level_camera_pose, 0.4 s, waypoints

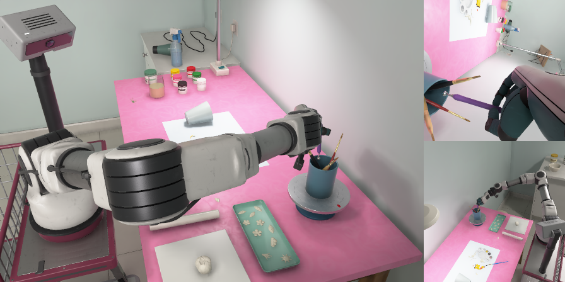R 281 493 831, 80 40 44, -50 5 86, 0, tips 19 36 107, 19 55 108, 7 44 65, -10 42 57. Camera 1518, -1 54 84, 100 1 0
R570623458580540544450505586000t500500500i500500500m500500500r500500500

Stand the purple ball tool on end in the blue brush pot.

R569637455580539545448509585000t500503499i501497498
